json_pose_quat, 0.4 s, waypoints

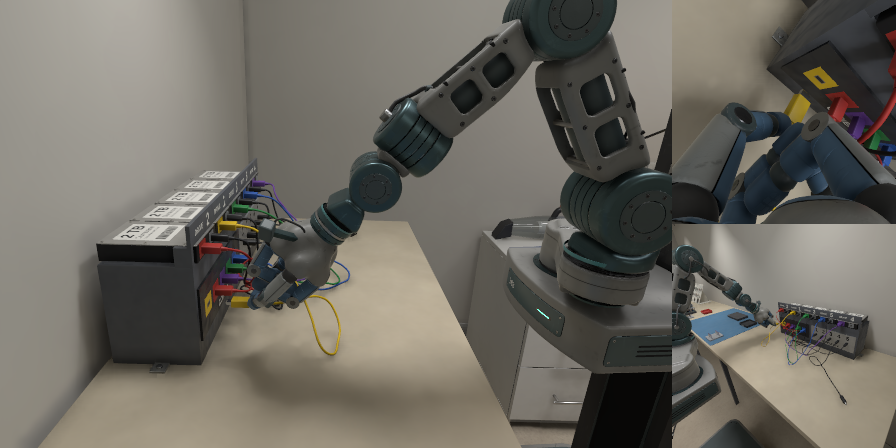R 640 80 107, 64 -13 -76, -16 -99 4, 0, tips 0 -4 155, -23 0 95, 0 14 157, 16 0 125. Base. Camera 574 665 434, -9 -94 -33, -100 8 3
{"arm": {"position": [0.640, 0.080, 0.107], "rotation": [0.047, 0.935, -0.067, 0.345], "gripper": 0.000, "thumb": [0.000, -0.004, 0.155], "index": [-0.023, 0.000, 0.095], "middle": [0.000, 0.014, 0.157], "ring": [0.016, 0.000, 0.125]}, "base": [0.000, 0.000, 0.000]}

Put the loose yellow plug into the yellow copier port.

{"arm": {"position": [0.663, 0.068, 0.103], "rotation": [0.046, 0.934, -0.067, 0.347], "thumb": [0.000, 0.012, 0.143], "index": [-0.023, 0.000, 0.098], "middle": [0.000, -0.009, 0.143], "ring": [0.020, 0.000, 0.120]}}
